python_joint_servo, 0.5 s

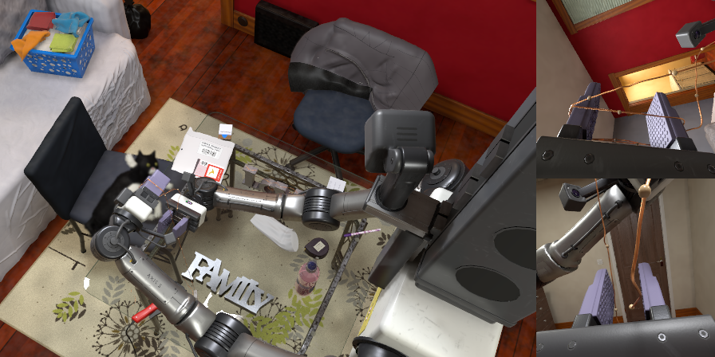R joints 36 -2 -21 54 -53 74 -99, 594 44 1340, 0 91 42, 100 0 0, 30. L joints 47 -2 -7 72 -88 83 -1, 631 8 1484, -1 -100 1, 49 -2 -87, 54. Torso joints 732. Base. Camera 191 420 2482, 19 -47 -86, -88 -46 6
right.servo_j([0.628, -0.033, -0.374, 0.949, -0.921, 1.284, -1.724])
right.gripper.move(0.030)
left.servo_j([0.814, -0.026, -0.123, 1.252, -1.542, 1.444, -0.017])
left.gripper.move(0.054)
torso.move(0.732)
base.move(0.000, 0.000, 0.000)

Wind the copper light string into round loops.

right.servo_j([0.627, -0.032, -0.374, 0.952, -0.921, 1.283, -1.723])
left.servo_j([0.822, -0.016, -0.141, 1.235, -1.523, 1.431, 1.095])
